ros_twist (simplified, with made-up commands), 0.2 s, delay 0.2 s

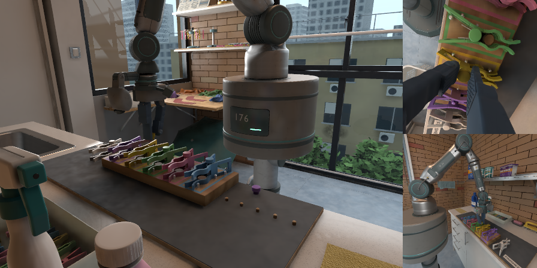R 447 -178 119, 5 1 -100, 100 -2 4, 18. Base. Camera 967 414 347, -76 -58 -28, -60 80 -3

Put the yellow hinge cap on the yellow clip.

twist: {linear: {x: 0.001, y: -0.008, z: -0.020}, angular: {x: 0.00, y: 0.00, z: 0.00}}
gripper: {position: 0.000}
cmd_vel: {linear: {x: 0.000, y: 0.000}, angular: {z: 0.00}}
